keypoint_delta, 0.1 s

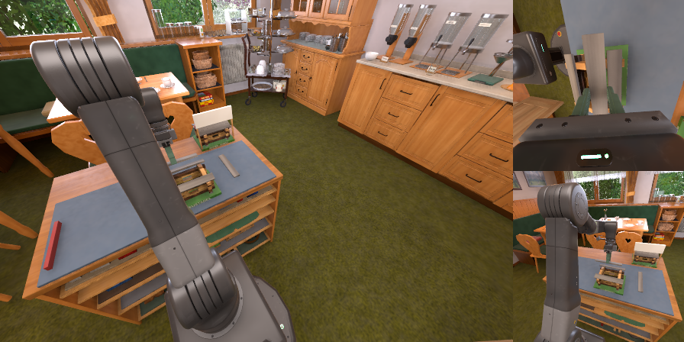R -331 463 539, 16 95 -28, -49 32 81, 31. Base. Camera 1402, 0 70 72, 100 0 0

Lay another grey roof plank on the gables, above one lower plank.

R529520498500500505510496488 B500500500
